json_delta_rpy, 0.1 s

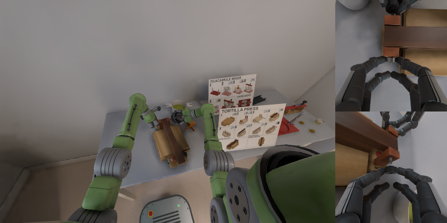R 611 -183 87, 43 65 -62, 76 10 64, 22, tips 18 -19 147, 18 19 147, -18 12 145, -18 -11 145. L 587 -35 93, 4 -31 -95, -99 -12 -1, 18, tips 18 16 147, 18 -18 147, -18 -7 143, -18 6 143. Base. Camera 112 -19 730, 66 -15 -74, -22 -98 0

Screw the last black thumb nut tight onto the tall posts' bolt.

{"right": {"position": {"x": 0.2, "y": 2.6, "z": 0.0}, "grip": 0.06}, "left": {"grip": 0.03, "index": {"index_x": 0.0, "index_y": -1.0, "index_z": 0.0}, "ring": {"ring_x": 0.0, "ring_y": 1.3, "ring_z": 0.2}}}
